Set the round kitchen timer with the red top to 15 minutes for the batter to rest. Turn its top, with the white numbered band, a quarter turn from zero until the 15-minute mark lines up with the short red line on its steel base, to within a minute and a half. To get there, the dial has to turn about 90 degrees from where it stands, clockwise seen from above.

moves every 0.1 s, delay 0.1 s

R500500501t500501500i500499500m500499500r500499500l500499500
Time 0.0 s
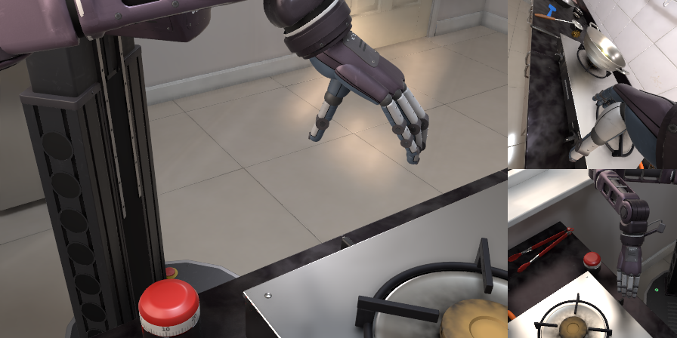C533 R529574379500600500597500475081t513490603i518589604m503590605r489590602l476588586e441539371

R494501498500502500500t500504501i500498501r500495500l500497502
R484503494500504500500t500518504i500491503m500494501
R469506488500507500500t500509502i500494501m500498500
R455509483500510500500t500517502i500490502m500496500
R447512479500513500500t501521500i499489501m500495500
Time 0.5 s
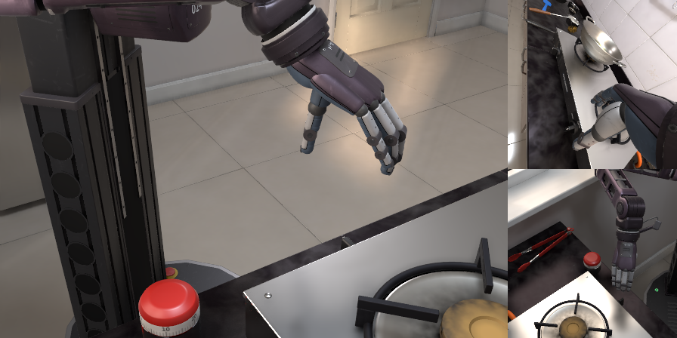C533 R519577375500600500595500467067t513504606i518580606m503586606r490585602l476585587e430526377

R444514477500514500500t500490498i500505499m500499500
R446516477500513500500
R446517477500513501500
R447520478500513501500
R448522478500513501500
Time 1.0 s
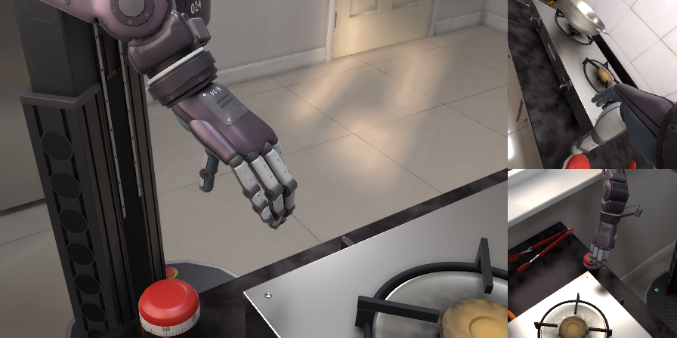C533 R493584363500600500585500447077t512495605i518585605m503584606r489585602l476585588e413513391

R455522481500512501500
R465519485499510501500
R478513492499506501500e491507505
R491506497
R498502500
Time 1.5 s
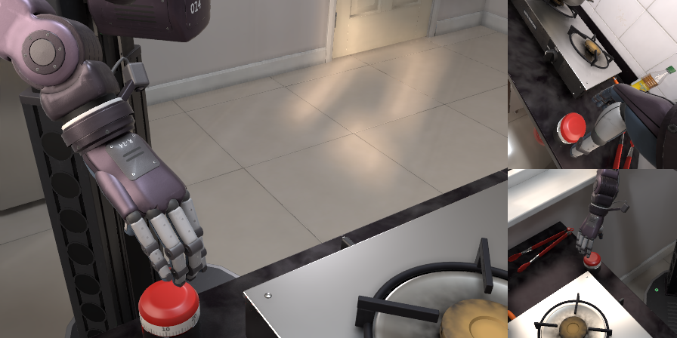C533 R477592357500600500577500437078t512494604i518585605m503584606r489585602l476585588e407514396

hold
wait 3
R502499501
R503499501
hold
hold
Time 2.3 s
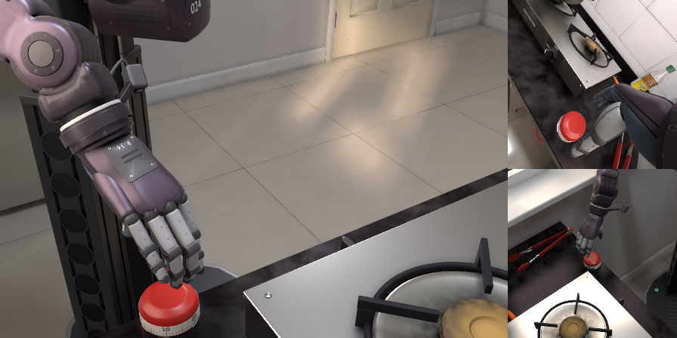C533 R478592357500600500577500437078t512494604i518585605m503584606r489585602l476585588e407514396

hold
R502511499
R503524497500501499500t500504500i500496500m500497500r500497500l500497501
R503535497t500511502i500495501m500498500
R502537498t500504500i500496500m500496500r500496500l500498501
R501532501t500503500i500497500m500496500r500495500l500496502
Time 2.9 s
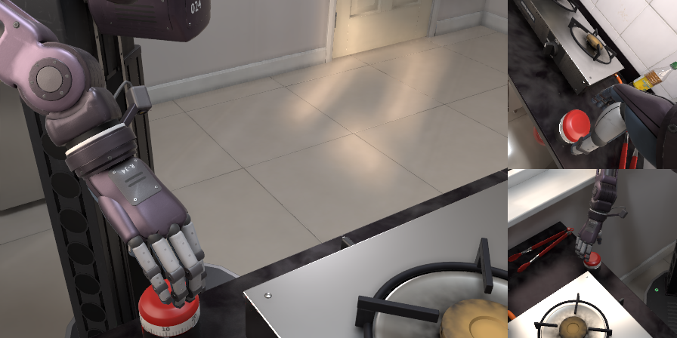C533 R478601356501600500577499436069t513500605i518581606m503582606r490582602l476582589e407523391

R501524501t500506499i500492499m500490500r500490500l501492503
R501514501t500509500i500490500m500488500r500488500
R501507501t500509500i500495500m500488500r500488500l500491501
Rt500505500m500499499r500497500l500497500
Rt501522498i500490500m500496499r500501500
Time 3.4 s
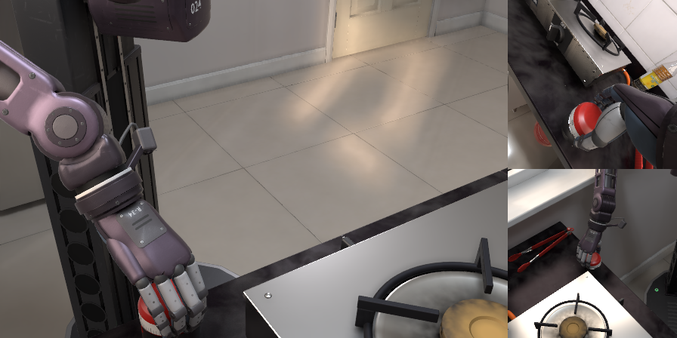C533 R479609356501600500577499436057t513504605i518574606m503574606r489568602l477571592e408529389

Rt503537493i500481499m500492499
Rt503540491i499478498m500489499r500497500
Rt503540489i499476497m501486498r500493499l500498500
R501502500
R501505500l500498500
R501506500501503501500t502539489
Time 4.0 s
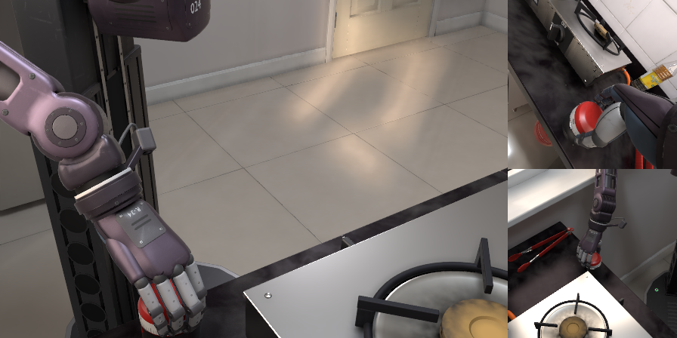C533 R478610356501600500577499436054t513507605i518574605m503574605r489568602l477570591e408529389

R501505501501510501500
R501505500501523501500
R502505500500538501500
R502505500500551501500e509535487
R502505499500558500500e525527478
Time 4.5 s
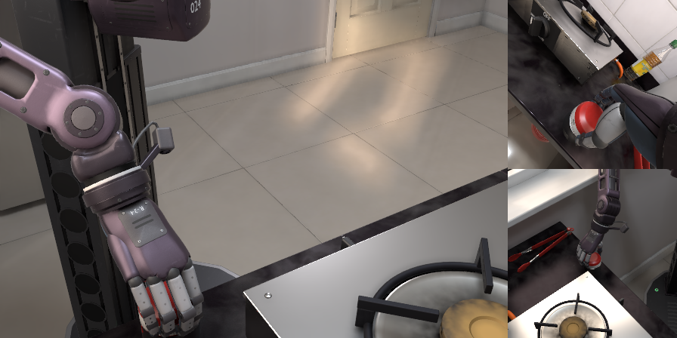C533 R479610356500600500551500414054t512507605i518574605m503574605r489568602l477570591e408538387

R501505499501552500500e533511476
R501505499500539501500e533498478
R501505500501527501500e527493484
R500504499501522501500e529484486
R500504499501521501500e531478487
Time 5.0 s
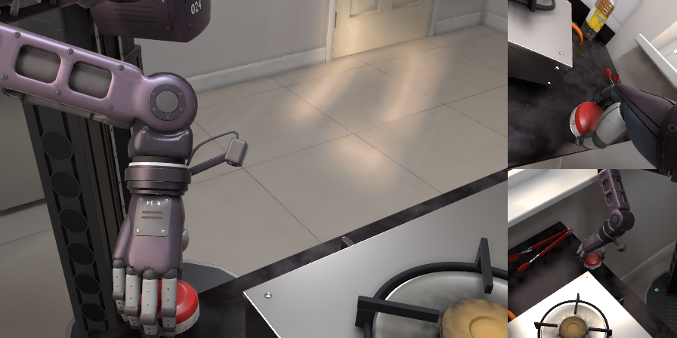C533 R479610356501600499487500401055t511506605i518573605m504574605r489568602l477570591e421538379

R500505500500521501500e535474488
R500505500500522500500e536476490
R500505500501523500500t505541489r501495500e536478492
R500505500501524500500e534483493
R500505500501523501500e531487495
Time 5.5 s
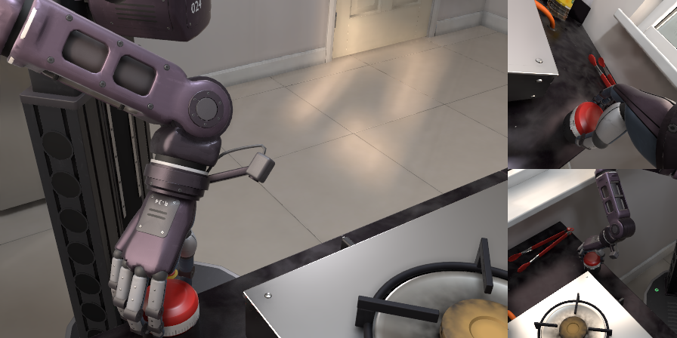C533 R479610355501600499454500411054t512506605i518573605m504574605r489567602l477570591e436527375

R501505500501520501500e525493496
R501505500501515500500m500488499r501497500e518498497
Re510499498
hold
Rr501495499
